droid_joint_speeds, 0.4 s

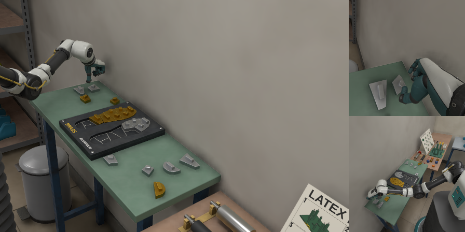R joints 45 -4 61 1 -65 -6, 683 -181 54, 7 1 -100, 99 13 7, 26, tips 16 19 107, 16 75 108, 6 43 74, -10 40 66, -21 39 60. Torso joints 458. Base. Camera -711 -1100 829, 81 29 -50, 37 -93 7

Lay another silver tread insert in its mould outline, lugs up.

[-0.03, 0.03, -0.07, 0.03, 0.10, -0.01, 0.73, 0.000, 0.000, 0.000, 0.000, 0.000, 0.000, 0.000, 0.000, 0.000, 0.000, 0.000, 0.000, 0.000, 0.000, 0.000, 0.000, 0.000, 0.000, 0.000]
